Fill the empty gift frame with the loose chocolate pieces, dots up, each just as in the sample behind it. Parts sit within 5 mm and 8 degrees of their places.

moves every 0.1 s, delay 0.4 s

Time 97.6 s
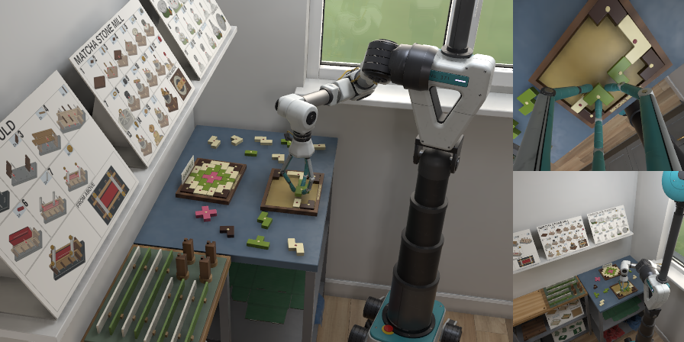C534 R534822703500600500600500507027t500480699i518510699m483510699e590757773

R501507498
R501505497
hold
hold
hold
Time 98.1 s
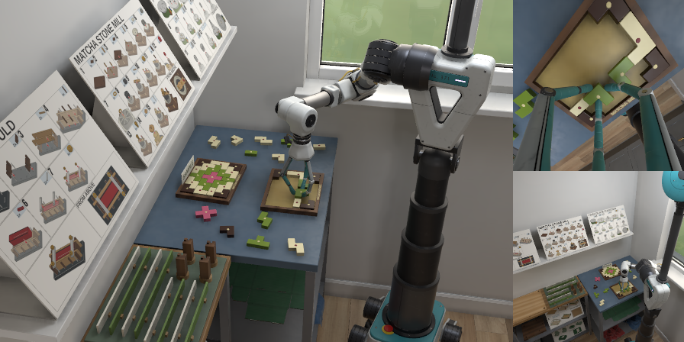C534 R534825703500600499600500507027t500480699i518510699m483510699e592757772

Ri495499499
hold
hold
Rt500501500i498499500m502499500
Rt500499500i500499500m501500500
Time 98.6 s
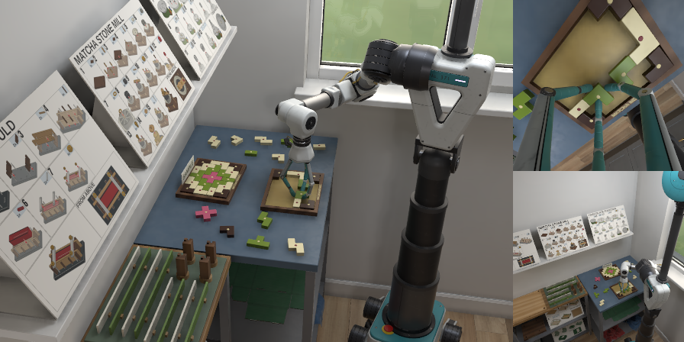C534 R534827703501600499600500507027t500480699i517510699m483510699e592758772

Ri501500500m499500500
Rt500498500i502501500m499501500
Rt500498500i502501500m498501500
R500498499t500497500i503502500m497502500
R500490499t500497500i503502500m496502500
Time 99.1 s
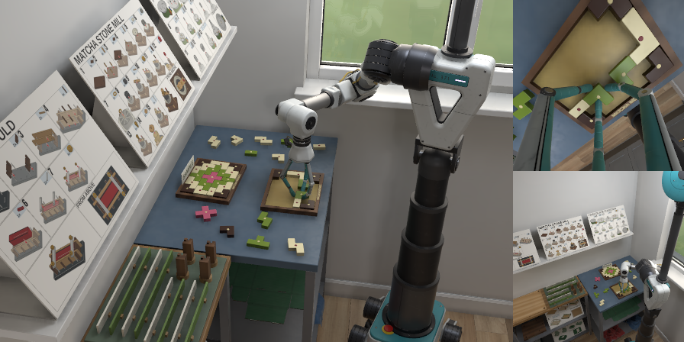C534 R534827703500600499600500507028t500479699i518510700m483510700e592758772

R500483500t500497500
R499481505500505500500i502501500m498501500
R496485514500511500500
R491490530500523500500
R485494546500535500500
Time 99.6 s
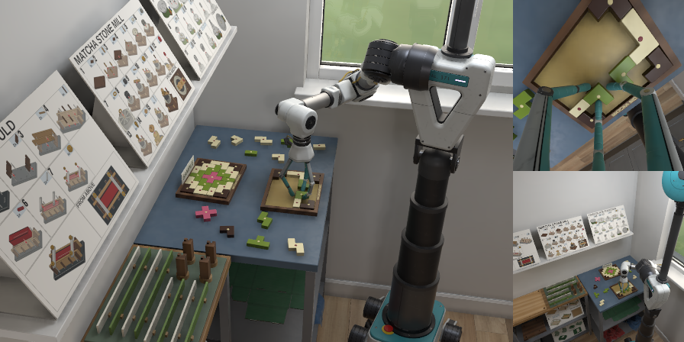C534 R534826703500600499600500507036t500476699i521512700m479512700e592758772

R480497563500548501500
R476498575500557501500
R474499583501563502500
R473499586501565502500e522514485
R472500587502566502500
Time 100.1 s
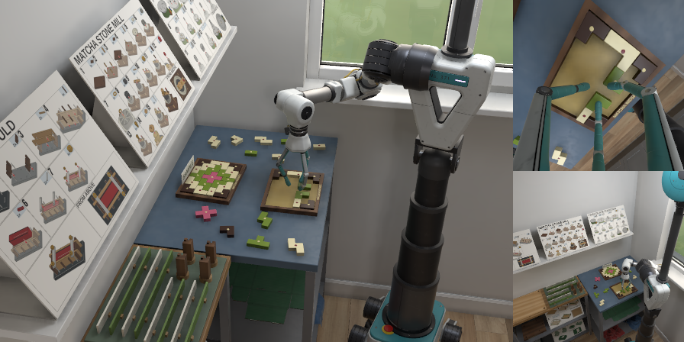C534 R531821712500600499599500483040t500474699i523513700m477513700e596757773

R472500586502567501500
R472499586502567501500
R472499586502567501500
R472499586503566501500
R472499584503565501500e465499505
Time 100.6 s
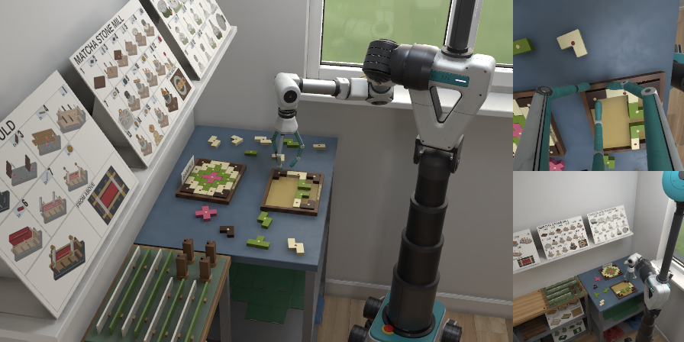C534 R521821744497600500555501416040t500474699i523513700m477513700e609760769

R473500579503561500500e462494508
R475501571503555500500
R481505555503543500500
R487508539503531500500
R493508521502518500500
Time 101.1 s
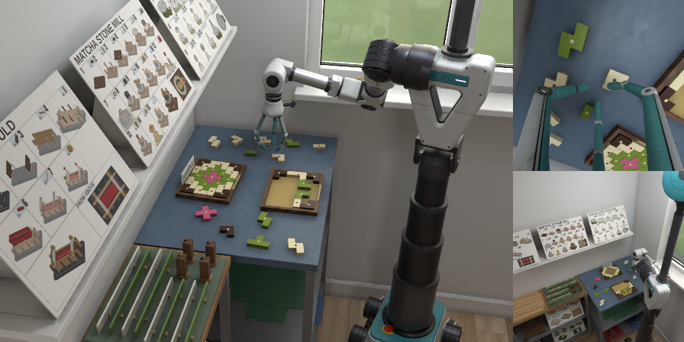C534 R511821777498600503472502404040t500474699i523513700m477513700e602764766

R496507510
hold
hold
hold
R501499498
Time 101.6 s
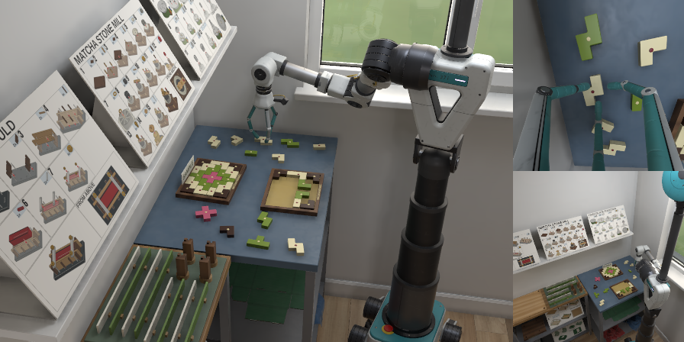C534 R505824796501600505430505429040t500474699i523513700m477513700e592762768

hold
hold
R501503498
R502508498
R502511499
R502511499
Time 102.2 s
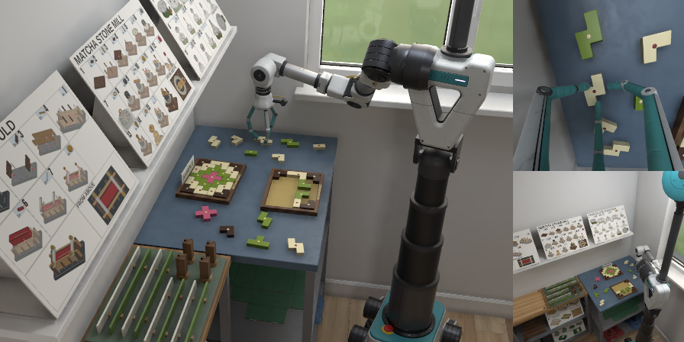C534 R504825797501600506429505430040t500474699i523513700m477513700e591763768

R501507499
hold
hold
hold
hold
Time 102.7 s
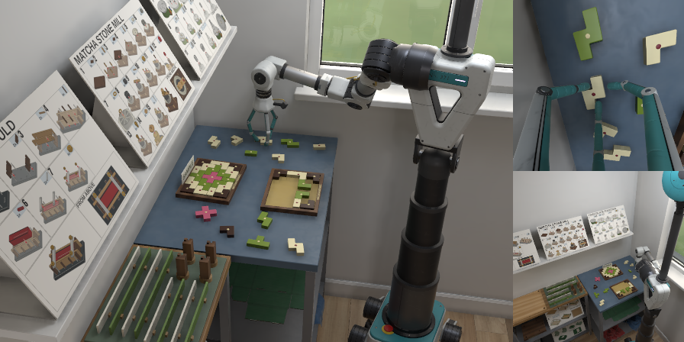C534 R505828796501600506429505430040t500474699i523513700m477513700e591763767

Rt500504500i495497500m505497500
hold
Rt500504500i495497500m505497500
Rt500504500i496498500m504498500
Rt500501500i498499499m502499499
Rt500503499i496497498m505497498
R501493499
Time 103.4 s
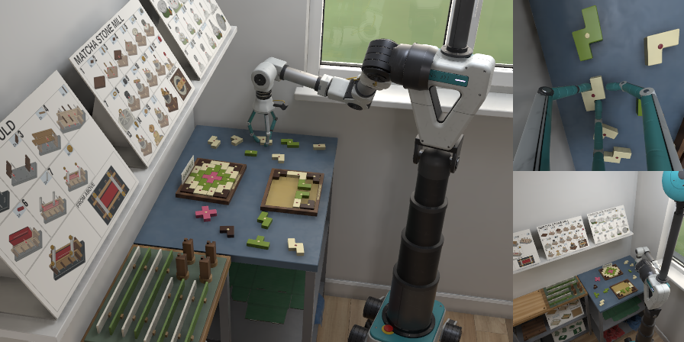C534 R505829796501600506429505430032t500477699i519511700m481511700e591764767

R501483499t500504499i496498499m505497499
R502475495500499500500
R504474489500496500500
R509478477500491500500e507500500
R516484462500485500500
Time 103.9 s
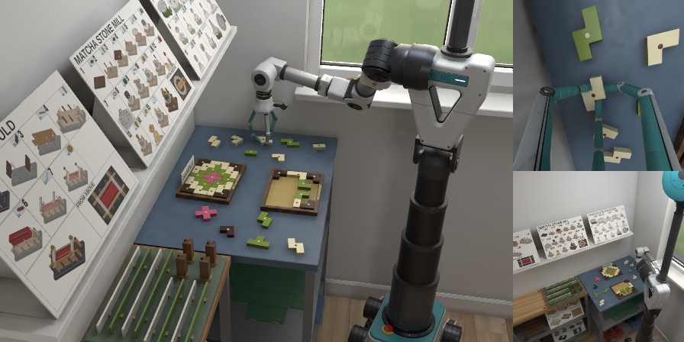C534 R505829796501600506429505430026t500479699i516509699m483510699e591764767

R522489446500479500500
R528493432500473500500m504496498
R532496424500469500500
R534498419500467500500
R535498417499466500500
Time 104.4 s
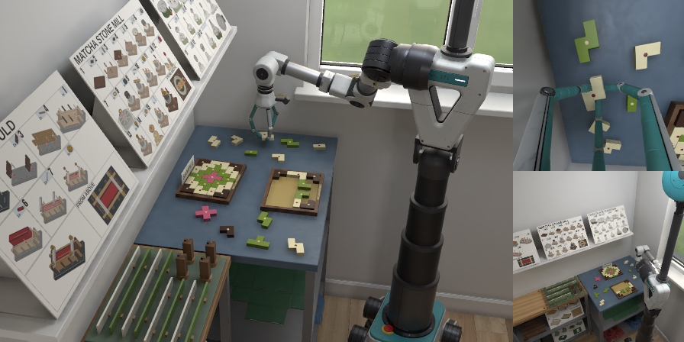C534 R506822793501600506432505427026t500479699i516510699m484510700e594762768

R535499416499466500500e525504491
R535499416499465499500e520504492
R535499416499465499500
R535498417499466499500
R535498417499466499500
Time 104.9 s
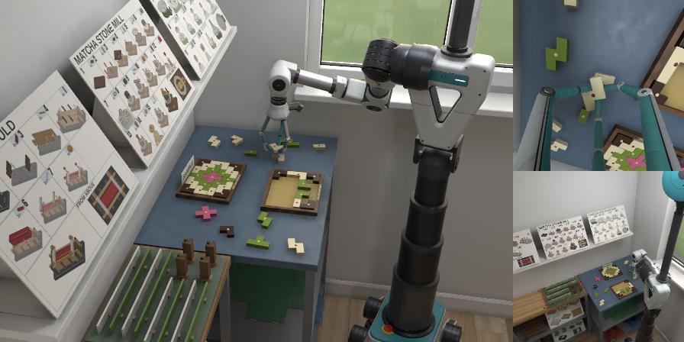C534 R517820765498600507467506406026t500479699i516509699m484510699e608764765

R535498417499466499500
R534498417499466500500e487499504
R533499421499467500500e475495511
R531500427499469500500e467496511
R527501439499474499500e461494513
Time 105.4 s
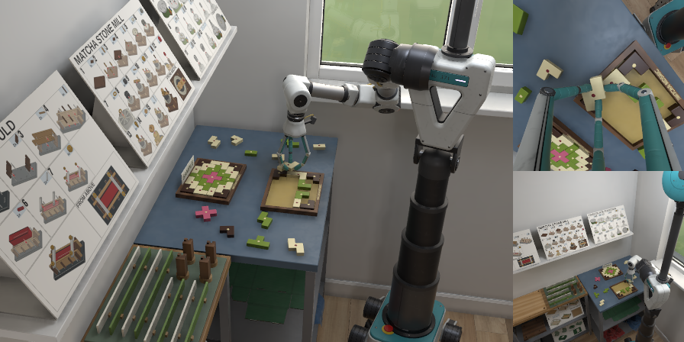C534 R528820736496600506507506400026t500479699i516509699m484510699e615765762

R521503454499481499500e464495510
R514505470499488499500e474496507
R508505483
hold
hold
